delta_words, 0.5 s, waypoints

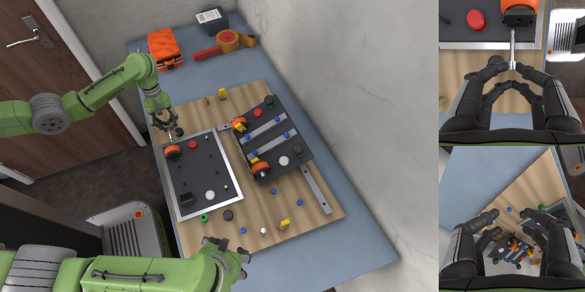R -36 679 74, 11 95 29, -93 0 36, 40, tips 18 -28 146, 18 28 146, -18 28 146, -18 -28 147. L -263 793 544, 10 96 -25, -95 2 -32, 8, tips 18 11 145, 18 -13 145, -18 -4 146, -18 5 145. Base. Camera 856, -7 87 49, 100 8 0

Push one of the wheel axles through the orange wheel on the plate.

R right 0 tipaway 0 open 1t500500500i500500500m500500500r500500500 L left 6 down 10 near 15 tipnear 3 ccw 1 close 8t500471482i500541471m500541466r500459467 B500500500
